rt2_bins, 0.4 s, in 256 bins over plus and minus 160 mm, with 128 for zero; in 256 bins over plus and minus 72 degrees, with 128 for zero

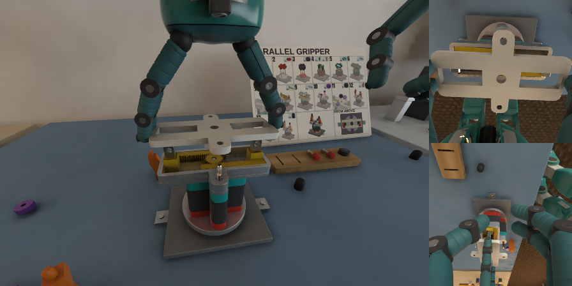R 344 -250 223, 0 31 -95, -100 -8 -2, 24, tips 0 -21 145, 12 20 147, -12 20 147. L 372 -42 171, -1 0 -100, -2 -100 0, 126, tips 0 82 141, 12 -81 143, -12 -81 143. Base. Head -9 30. Camera 197 -15 249, 85 -14 -51, -16 -99 0

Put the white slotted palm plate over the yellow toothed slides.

0 128 128 128 128 128 128 206 128 128 128 128 128 128 128 128 128 129 129 115 128 125 128 0 128 128 128 128 128 128 128 128 128 128 128 128 128 128
